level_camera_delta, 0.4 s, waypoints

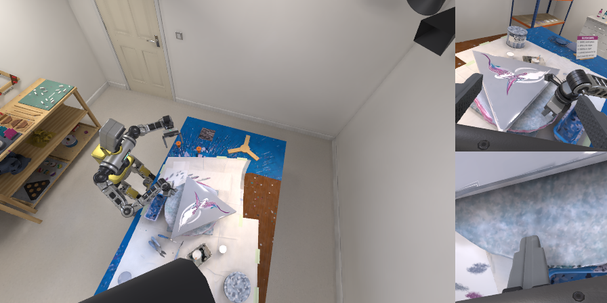R -325 1601 629, 24 97 1, -12 4 -99, 0. L -305 1271 892, 36 29 -89, -93 0 -38, 110. Base. Camera 2489, 6 83 55, 100 -7 0

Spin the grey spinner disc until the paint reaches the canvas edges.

R630521599506496472501 L500500500500500500500 B500500500
